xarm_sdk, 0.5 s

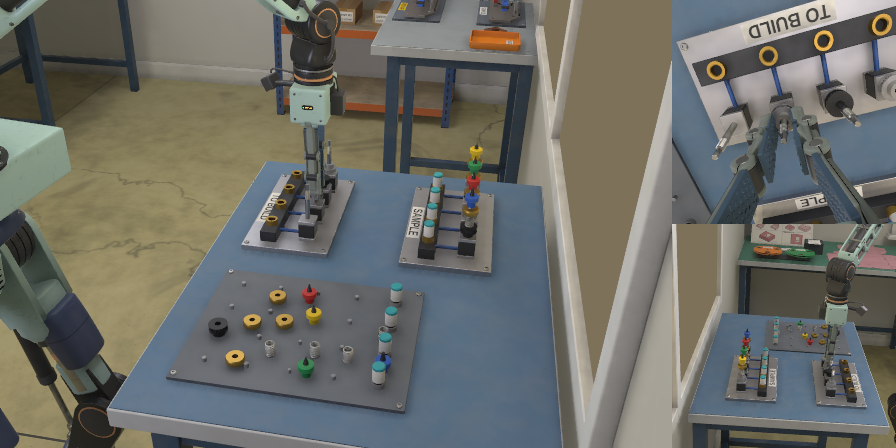R 468 333 79, 0 0 -100, -13 99 0, 17. Base. Camera 863 -750 673, -27 82 -51, 95 31 0
arm.set_servo_cartesian([468.1, 333.1, 78.9, 179.8, 0.2, -172.6])
arm.set_gripper_position(102)
base.move(0.0, 0.0, 0.0)

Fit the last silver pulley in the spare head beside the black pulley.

arm.set_servo_cartesian([468.1, 332.7, 67.3, 179.8, 0.3, -172.6])
arm.set_gripper_position(56)
base.move(-0.2, 0.0, 0.0)
